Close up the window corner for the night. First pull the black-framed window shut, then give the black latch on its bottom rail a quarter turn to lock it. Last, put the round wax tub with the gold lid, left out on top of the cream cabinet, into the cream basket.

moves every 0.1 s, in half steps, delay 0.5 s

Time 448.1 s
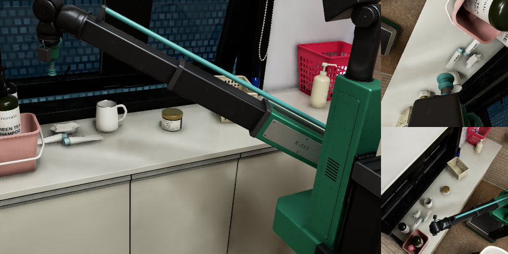C524 R405597557495599509404493528040e430559552

hold
R508502514501502502500
R519506535501506506500
R533512561503510510500
R544518581505512513500
R549522594504516516500
R550524596505516518500
R550526596507516517500
R550528596507516517500
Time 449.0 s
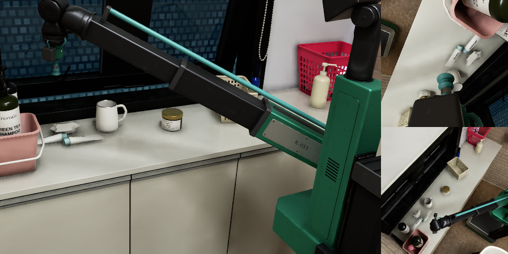C524 R409598564492599511406489531040e435561557

R547528595507518517500
R546526593510518518500
R545528596510516518500
R543530592509516516500
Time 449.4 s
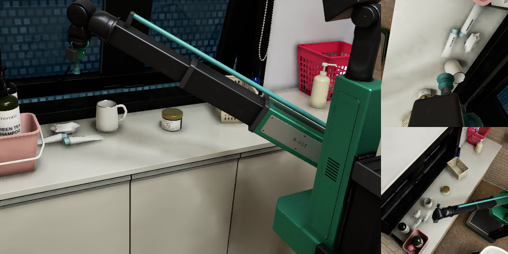C524 R419603584481597516412476541040e451567573

R543530592510516515500
R543532595510516515500
R542532593510516515500
R541534596510516515500
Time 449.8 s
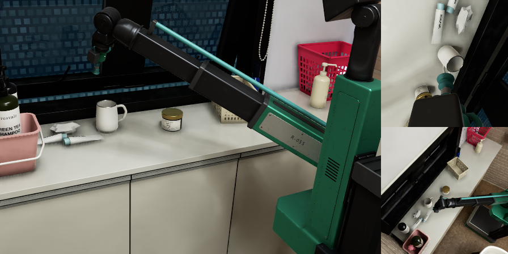C524 R428609602472593524421464549040e462573584

R539534597510516515500
R537536598509516513500
R535538597511514512500
R533538594510514510500
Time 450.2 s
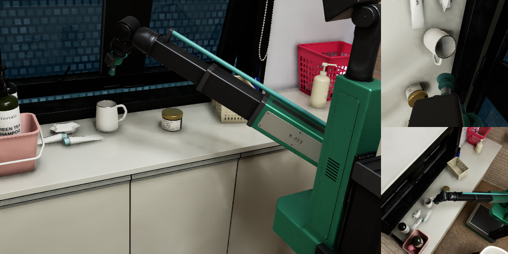C524 R439616625465587535433451555040e477584600

R532538596510514510500
R529540596509514509500
R526542598508514507500
R522542599508512507500
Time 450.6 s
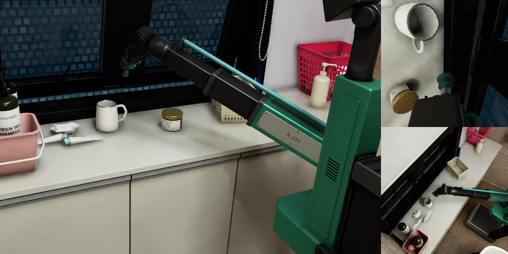C524 R447624645461580545445440558040e487594614

R519542597508510507500
R513546595507510505500
R506546595506510503500
R501550598505510502500
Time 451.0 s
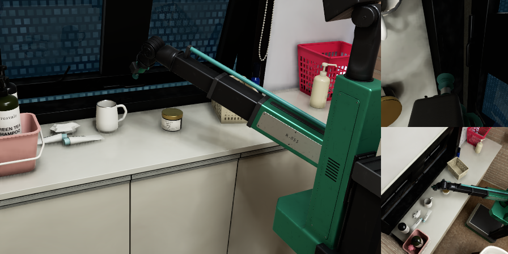C524 R453633666461574554455433559040e492604628

R496546589502508499500
R489542576499506498500
R486536562498506496500
R484528545498504496500
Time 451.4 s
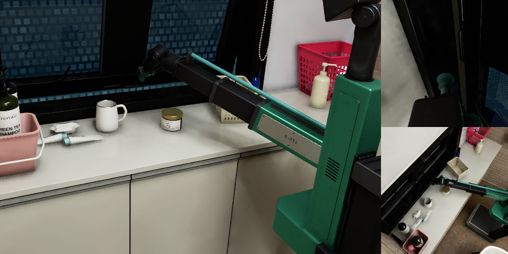C524 R456643687463570561462428559040e494615644

R488516527
hold
hold
R502500499
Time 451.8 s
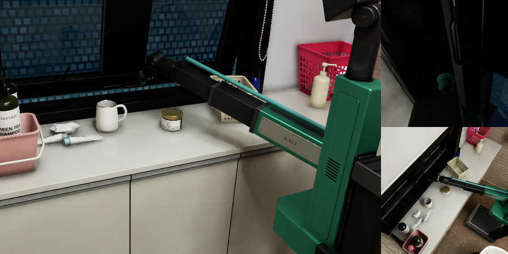C524 R454652704467570563465429560040e490622659

hold
R497500504
R488500516
R480500529
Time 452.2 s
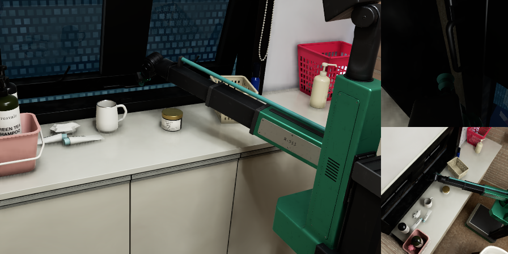C524 R453654708468571563464429561040e488624662

R476500536
R476500536
R475500534
R474504532499498498500
R480512529
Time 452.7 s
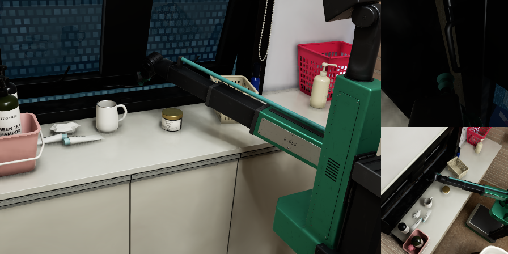C524 R451654710468571563464429561040e485624665

R486520524
R491524516
R494526510
R497526506
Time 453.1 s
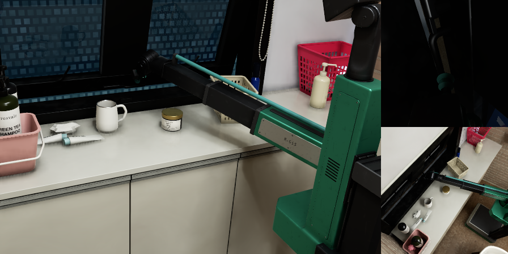C524 R446654718468571563464429561040e480624672

R499526503498500501500
R502522495497500499500
R509522484496500497500
R517524468493500495500
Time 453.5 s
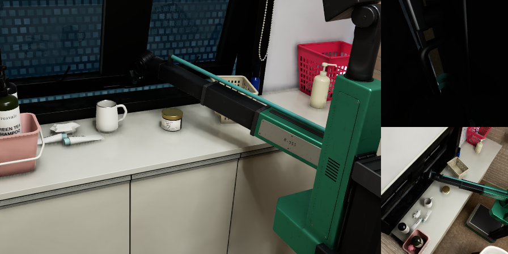C524 R443658722468571562463430561040e477627676

R524524455490500494500
R527524449488500495500
R531524444488502495500
R534522441489502492500
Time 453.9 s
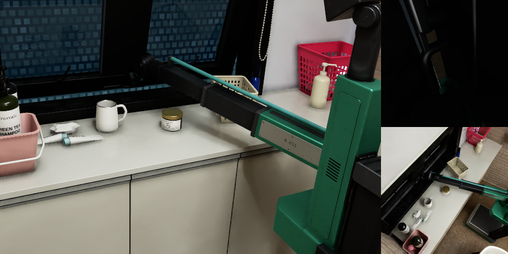C524 R443660722467571562464430561040e477629676

R535520438489500492500
R534518441487500493500
R532518442487500493500
R529516445490500494500
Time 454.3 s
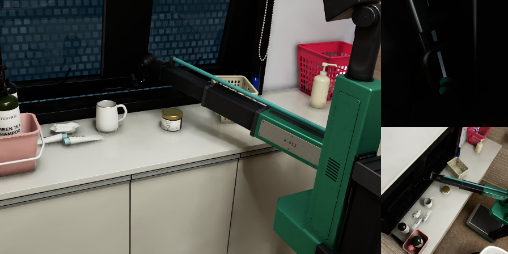C524 R447661715469576557462435566040e481627670

R530516450491500496500
R525516454494500497500
R523516458
R522516461
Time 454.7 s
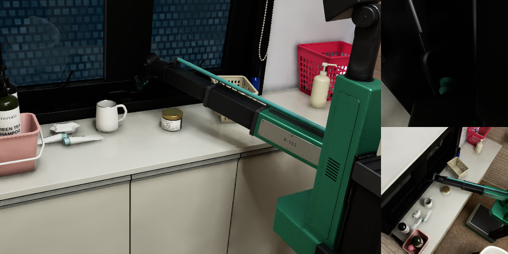C524 R452661705473581551459442571040e484625664

R520516466
R515518474
R514520476
hold
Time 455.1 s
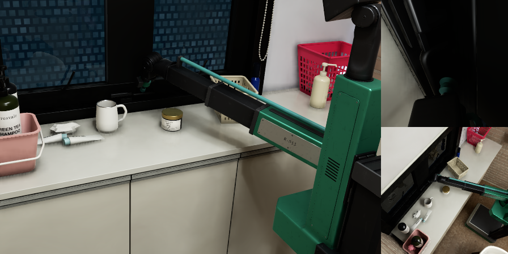C524 R455660698475584548458446573040e487623659

hold
R508516486
R503512496
R502500499
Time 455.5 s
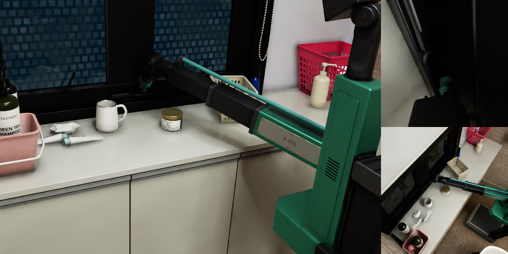C524 R456659696475584548458446573040e488623657

R499486498
R499472489503500501500
R501462477506500503500
R493464458509500504500
R476474447510500506500
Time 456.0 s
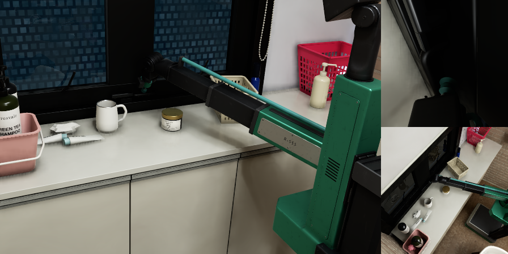C524 R456660696476585547458447574040e488623658

R452490442510500506500
R439506442510500506500
R429522445510500506500
R428534451510500506500
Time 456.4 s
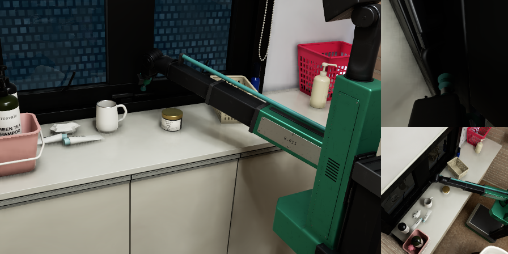C524 R456653692474583549458445572040e488617652

R438542465509500504500
R450544479509500504500
R461542496507498505500
R473534510506498503500
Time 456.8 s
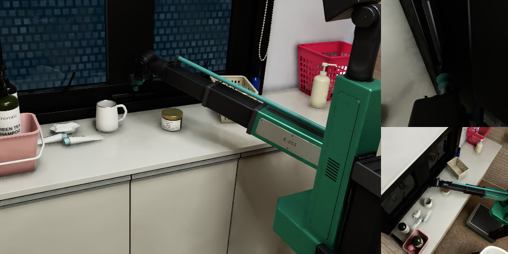C524 R446652680471578555461438568040e479620639

R484526520504500503500
R487516523
R488502520
R490492515
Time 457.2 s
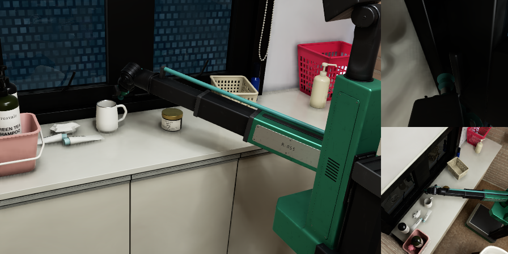C524 R433661674469573561463432563040e469630633

R494484510
R497478506
R497470506503500501500
R499462507
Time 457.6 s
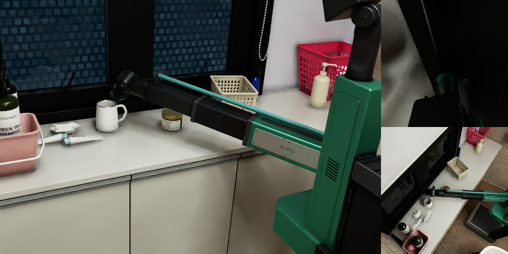C524 R429665678467571562464430561040e466634636

R501460506
R506460506
R509458509
R514456508
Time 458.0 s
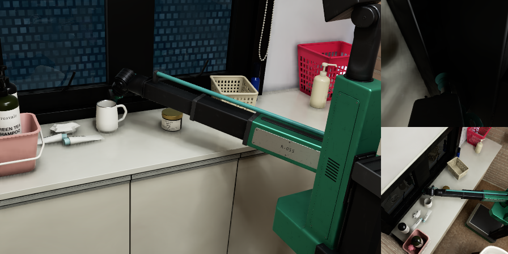C524 R428663679467571562464430561040e466631637

R517458511
R523460513
R528464514
R531468515
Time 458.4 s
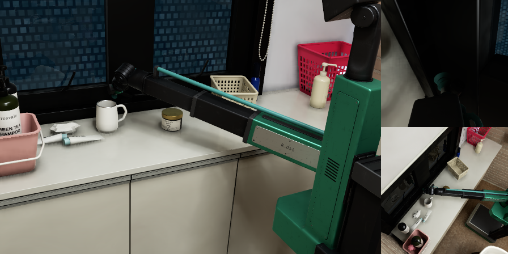C524 R429657680467571563464429561040e467626638

R533474514
R535478515
R535482515
R533486514
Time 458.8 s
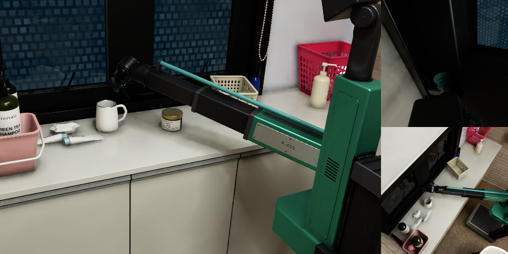C524 R431651682467571563464429561040e470620640

R533486514
R533486514
hold
hold
